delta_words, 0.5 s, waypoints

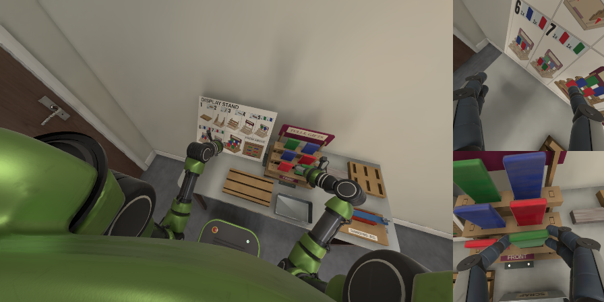R 385 661 305, 21 74 64, 95 -1 -30, 53, tips 0 -35 145, 12 36 147, -12 35 147. L -79 696 447, -17 82 54, 95 0 30, 126, tips 0 75 145, 12 -74 147, -12 -74 147. Base. Camera 808, 0 86 52, 100 0 0

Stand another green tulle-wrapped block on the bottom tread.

R right 2 down 6 near 1 tipaway 1 cw 2 close 14t500510498i500489499m500492499 L right 0 tipaway 0 B500500500
